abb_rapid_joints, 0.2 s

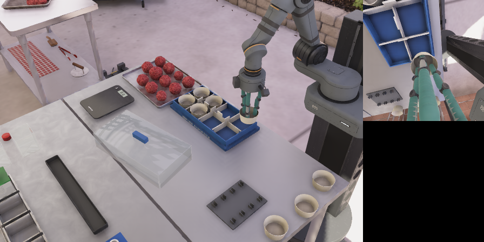R joints 92 -79 16 130 -9 40 36, 320 -213 111, 0 1 -100, -87 -50 0, 38. Torso joints 785. Base. Camera 1218 541 1092, -44 -60 -66, -78 62 -5
MoveAbsJ [91.6,-79.1,15.8,130.0,-9.3,40.1,36.4], vmax, fine, tool0;
g_MoveTo 37.7;
Set_torso [784.9];
Set_base [0.0,0.0,0.0];

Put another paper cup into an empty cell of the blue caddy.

MoveAbsJ [93.1,-71.2,18.1,124.6,-11.1,43.4,26.9], vmax, fine, tool0;
g_MoveTo 37.9;
